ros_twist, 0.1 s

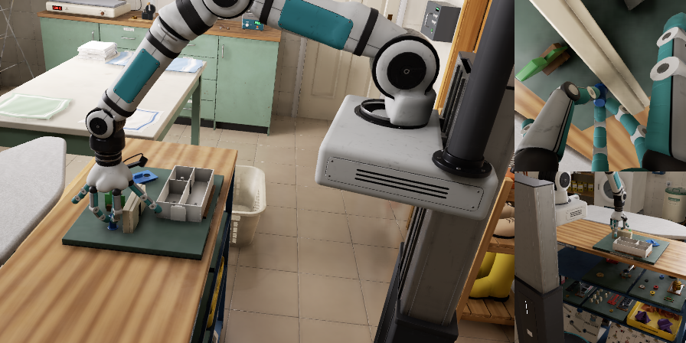R 665 86 937, 0 0 -100, -24 97 0, 14, tips 0 -15 146, 107 -35 135, 8 12 146, -9 12 146, -107 -35 135. Camera 79 922 1582, 23 -86 -45, -95 -30 9

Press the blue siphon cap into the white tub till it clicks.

twist: {linear: {x: 0.000, y: -0.001, z: 0.019}, angular: {x: 0.00, y: 0.00, z: 0.00}}
gripper: {position: 0.000}
thumb: {thumb_x: 0.000, thumb_y: 0.003, thumb_z: 0.011}
index: {index_x: -0.018, index_y: -0.004, index_z: 0.016}
middle: {middle_x: 0.000, middle_y: 0.000, middle_z: 0.000}
ring: {ring_x: 0.000, ring_y: 0.000, ring_z: 0.000}
little: {little_x: 0.018, little_y: -0.004, little_z: 0.016}
